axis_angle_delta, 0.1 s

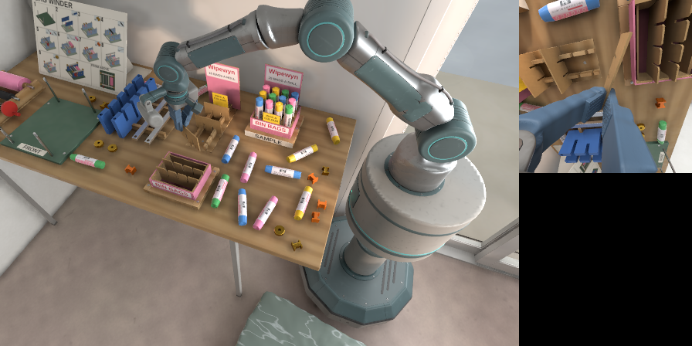R 751 98 123, 15 -8 -98, 45 89 0, 2. Base. Camera 293 681 827, 18 -56 -80, -94 -34 2

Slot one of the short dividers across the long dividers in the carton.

position: -0.3 1.7 0.5; rotation: 0.00 0.00 -1.00 13.5; gripper: 0.0
